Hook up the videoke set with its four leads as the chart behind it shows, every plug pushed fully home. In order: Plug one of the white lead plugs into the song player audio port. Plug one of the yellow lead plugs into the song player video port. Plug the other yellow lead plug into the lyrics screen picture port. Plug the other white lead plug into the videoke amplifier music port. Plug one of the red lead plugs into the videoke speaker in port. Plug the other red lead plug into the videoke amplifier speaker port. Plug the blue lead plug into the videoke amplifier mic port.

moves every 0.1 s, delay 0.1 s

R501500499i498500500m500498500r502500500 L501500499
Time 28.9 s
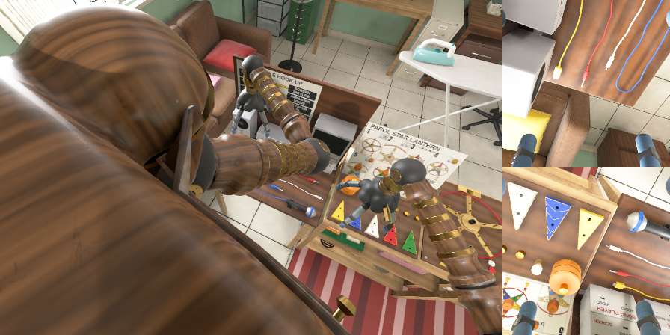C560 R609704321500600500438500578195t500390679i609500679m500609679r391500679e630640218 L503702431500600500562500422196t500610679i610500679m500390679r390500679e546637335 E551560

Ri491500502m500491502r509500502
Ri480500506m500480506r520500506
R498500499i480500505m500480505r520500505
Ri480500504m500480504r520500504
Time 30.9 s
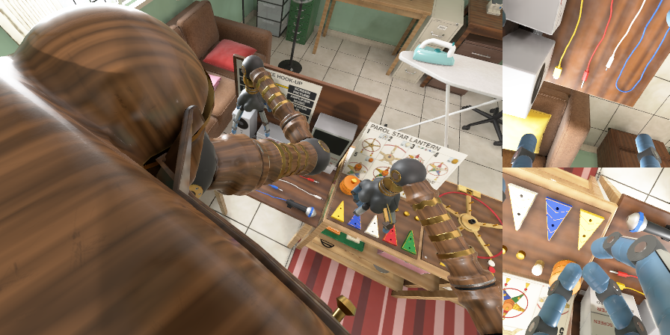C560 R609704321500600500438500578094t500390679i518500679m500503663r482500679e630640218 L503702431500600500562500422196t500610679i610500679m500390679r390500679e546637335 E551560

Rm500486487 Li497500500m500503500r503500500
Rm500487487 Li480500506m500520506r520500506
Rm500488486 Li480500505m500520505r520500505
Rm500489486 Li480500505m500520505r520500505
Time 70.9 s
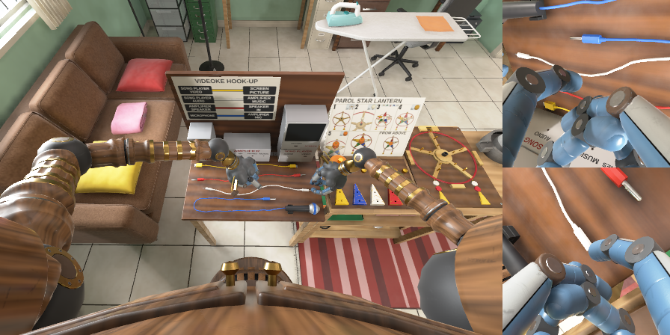C560 R576740361454589501589546499000t500521646i517500679m500476608r483500679e641640268 L506723356549587496432536436000t500480647i520500679m500523609r480500679e382620324 E500560

R491508498500503499500
R487514498500505499500t500508491 Lt500492490
R489514498500504500500t500508491 Lt500492491
R493512498500502500500t500508491e493505505 Lt500492491
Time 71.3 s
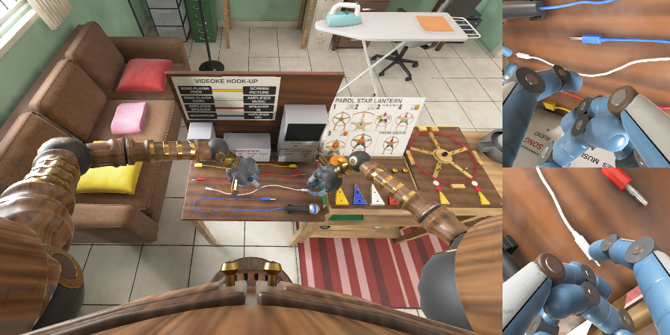C560 R573745360455589503589545495000t500520648i517500679m500476608r483500679e639642268 L506723356549587496432536436000t500480648i520500679m500524608r480500679e382620324 E500560

R496510499t500508489 Lt500492492
R499508499 Lt500492491
Lt500492488
Lt500492489
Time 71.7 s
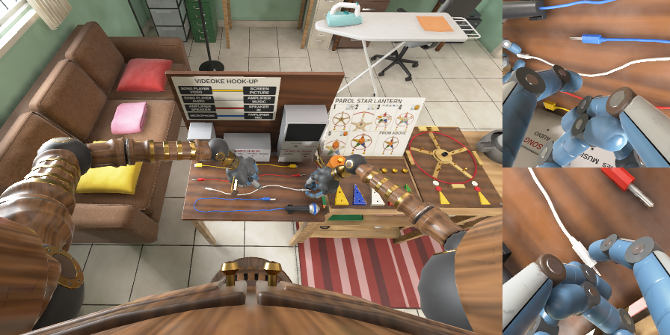C560 R572750360455589503589545494000t500521647i517500679m500476608r483500679e637644268 L506723356549587496432536436000t500480648i520500679m500523609r480500679e382620324 E500560

Lt500492488
Rt500508491
Rt500508491i486500494r514500494 Lt500492490
Rt500508492i484500491r516500491 Lt500492491
Rt500508491i484500491r516500491 Lt500492491
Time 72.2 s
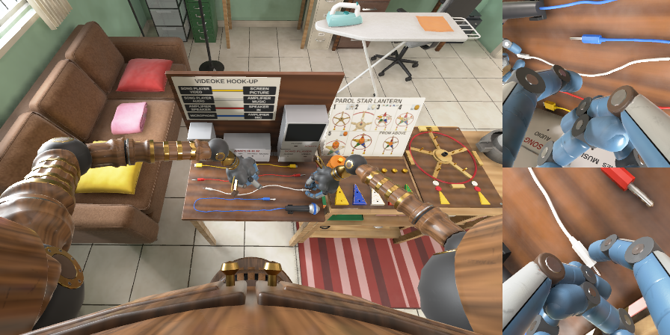C560 R572749360455589503589545494000t500520649i515500678m500476608r485500678e637644268 L506723356549587496432536436000t500480647i520500679m500524608r480500679e382620324 E500560

Rt500508488i484500489r516500489 Lt500492492
Rt500508489 Lt500492491
Rt500508489 Lt500492488
Lt500492489
Lt500492488
Rt500507491 Lt500492490
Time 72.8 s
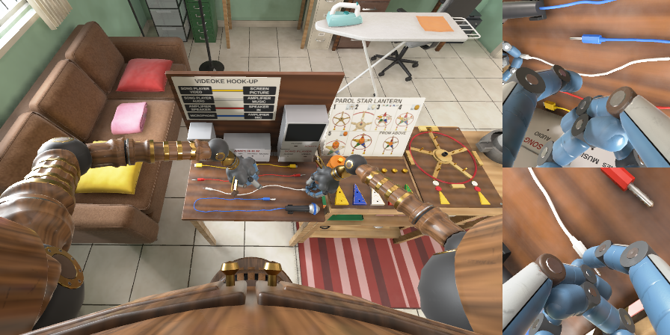C560 R572749360455589503589545494000t500520648i509500675m500476608r491500675e637644268 L506723356549587496432536436000t500480648i520500679m500524608r480500679e382620324 E500560

hold
Lt500492491
Lt500492491
Lt500492491
R498496499 L505500499500502500500
R497484500500499500500 L522504500498507499500t500492488
R494475500500496500500 L538507501496511497500
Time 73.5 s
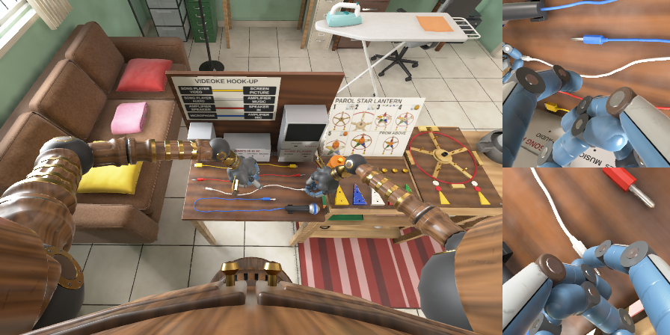C560 R571746361455589503589545494000t500520647i509500675m500476608r491500675e638643269 L511724356550586492429535439000t500480648i520500679m500523609r480500679e387621326 E500560

R488476500500490500500 L544509502496512497500
R481480500500485500500e502488527 L544509502496513498500e551510518
R479481500499484500500 L543508502496513498500e555510517
R481483500499486500500 L543507502496512498500t500492491e557511512
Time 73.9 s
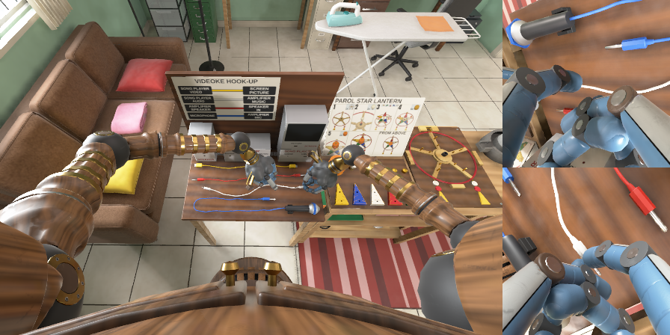C560 R565738360455589496589545509000t500520648i509500675m500476608r491500675e639640274 L528727357550584478420534450000t500480647i520500679m500524608r480500679e403625332 E500560

R489490499500492500500 L543508501496512498500t500492491e561511509
L537507501496511499500t500492492
R499499498 L521503499498506499500t500492491
Lt500492489
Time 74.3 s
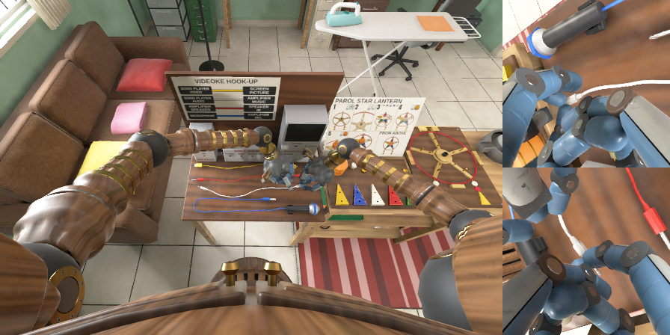C560 R561735360456589491588545518000t500520647i509500675m500476608r491500675e639637280 L545731357546581463413532463000t500480648i520500679m500523609r480500679e428629336 E500560

hold
Lt500492489
hold
hold
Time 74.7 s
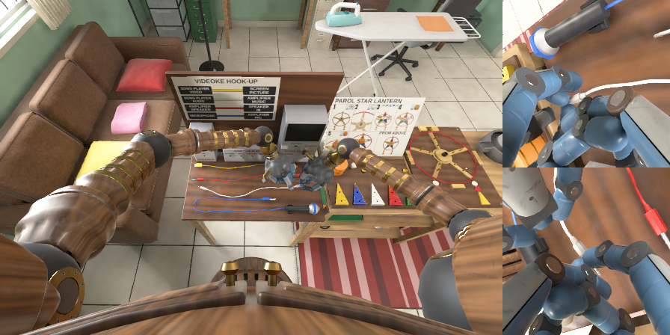C560 R561735360456589491588545518000t500520648i509500675m500476608r491500675e639637280 L545731357547581463413533463000t500480647i520500679m500524608r480500679e430630336 E500560

R501500500 Lt500492491
hold
Lt500492492
Lt500492491
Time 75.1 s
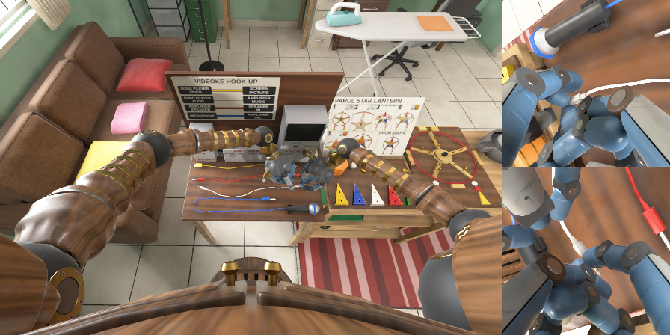C560 R561735360456589491587545518000t500520647i509500675m500476608r491500675e639637280 L545731357547581464413533463000t500480648i520500679m500524609r480500679e429630336 E500560

Lt500492489
hold
L504505501500501500500t500492489
L510512505500502501500
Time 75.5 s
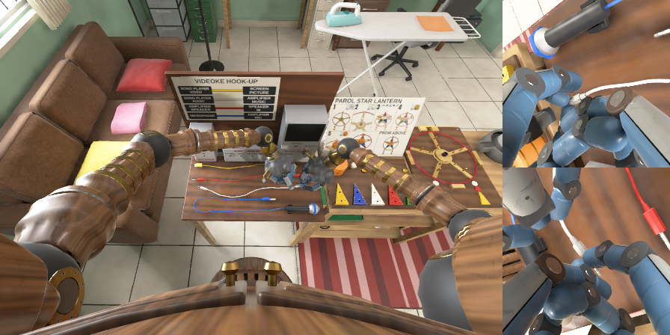C560 R561735360456589491588545518000t500520648i509500675m500476608r491500675e639637280 L546731357547581464413533463000t500480647i520500679m500523609r480500679e430630336 E500560

L513514505500502501500
L513511504t500492491
L511507501
L508504499501500500500t500492491
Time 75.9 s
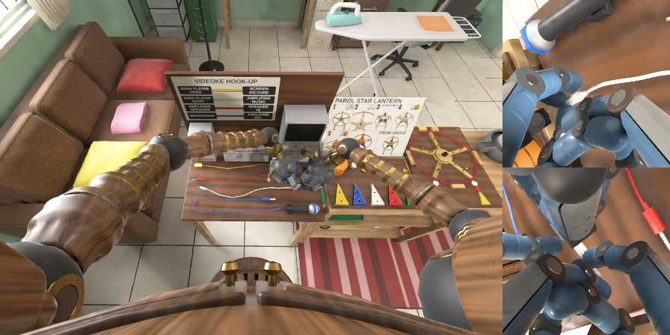C560 R561735360456589491588545518000t500520647i509500675m500476608r491500675e639637280 L552737359545581462412532465000t500480649i520500679m500524608r480500679e442632335 E500560

L504502498
Lt500492489
L500499499
Lt500492489
hold
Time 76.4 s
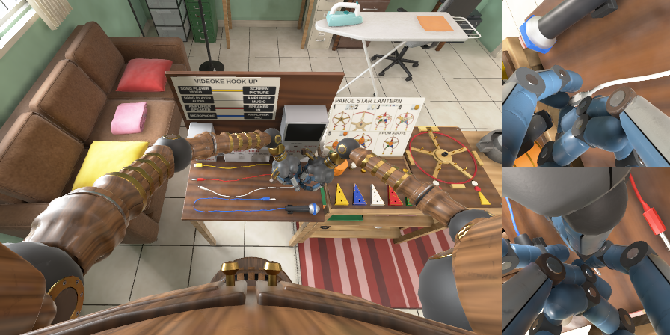C560 R561735360456589491588545518000t500520648i509500675m500476608r491500675e639637280 L554738359545581462412532465000t500480647i520500679m500523609r480500679e444632335 E500560

hold
Lt500492491
L498498499
Lt500492491
hold
